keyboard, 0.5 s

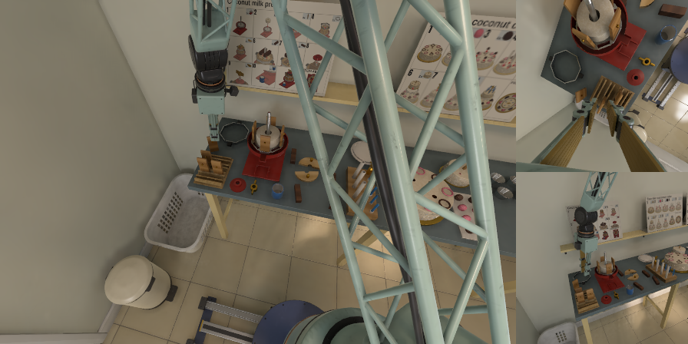R -173 609 641, -12 98 13, 11 14 -98, 26. Base. Camera 844, 0 81 59, 100 0 0

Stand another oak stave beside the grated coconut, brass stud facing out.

> a54 f72 s30 k6 e16 j4
